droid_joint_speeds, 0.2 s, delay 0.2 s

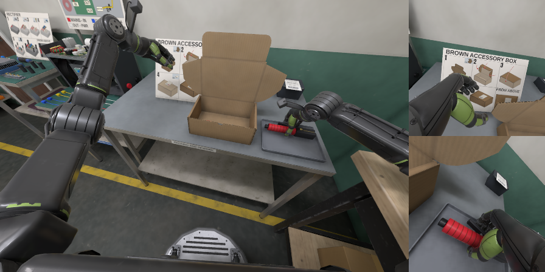R joints 73 61 -71 100 51 -74 58, 554 -343 19, 0 0 -100, 95 -30 0, 45, tips 15 16 124, 21 77 125, 4 75 125, -12 77 121, -27 78 110. L joints 82 22 -30 49 64 -72 34, 719 177 230, 10 -70 -71, -99 -14 0, 60, tips 15 -9 124, 21 -84 126, 4 -84 125, -12 -85 122, -27 -87 109. Torso joints 279. Base. Camera 102 3 447, 67 3 -74, 5 -100 0

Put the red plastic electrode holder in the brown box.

[0.00, -0.02, 0.00, 0.01, -0.01, -0.02, 0.02, 0.71, 0.009, 0.117, -0.021, -0.004, -0.021, -0.008, 0.000, 0.006, -0.005, 0.000, 0.006, 0.000, 0.000, 0.000, 0.000, 0.00, 0.00, 0.00, 0.00, 0.00, 0.00, 0.00, 0.38, 0.000, 0.000, 0.000, 0.000, 0.000, 0.000, 0.000, 0.000, 0.000, 0.000, 0.000, 0.000, 0.000, 0.000, 0.000, 0.000, 0.000, 0.000, 0.00]
